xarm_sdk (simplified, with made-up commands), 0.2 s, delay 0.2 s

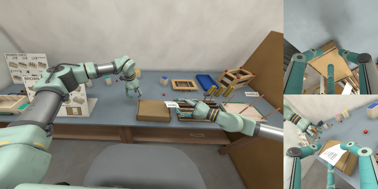R 479 -199 201, 63 74 -25, 14 -42 -89, 54, tips 0 -35 146, 30 17 147, -30 18 147. L 581 75 158, 9 -13 -99, 100 -3 10, 44, tips 0 30 147, 26 -15 147, -26 -15 147. Base. Head 3 45. Camera 107 2 632, 71 4 -71, 5 -100 0
right.set_servo_cartesian([478.6, -199.4, 201.1, -105.6, -21.8, -34.3])
right.set_gripper_position(321)
right.move_thumb(0.0, -34.7, 146.3)
right.move_index(30.2, 17.4, 146.6)
right.move_middle(-30.2, 17.6, 146.7)
left.set_servo_cartesian([580.5, 74.7, 157.7, 174.5, 7.2, 87.8])
left.set_gripper_position(264)
left.move_thumb(0.0, 30.0, 146.7)
left.move_index(25.9, -14.8, 146.8)
left.move_middle(-26.4, -15.2, 146.9)
base.move(0.0, 0.0, 0.0)
head.move(2.9, 44.7)

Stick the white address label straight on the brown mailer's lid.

right.set_servo_cartesian([500.6, -139.2, 194.3, -106.0, -22.4, -34.8])
right.set_gripper_position(322)
right.move_thumb(0.0, -34.5, 146.3)
right.move_index(30.4, 17.4, 146.6)
right.move_middle(-31.2, 17.6, 146.7)
left.set_servo_cartesian([588.3, 65.8, 154.4, 174.0, 8.1, 87.7])
left.move_thumb(0.0, 30.4, 147.3)
left.move_index(25.8, -14.9, 146.9)
left.move_middle(-26.2, -15.2, 146.9)
base.move(-0.1, -0.1, 0.0)
head.move(2.8, 44.8)
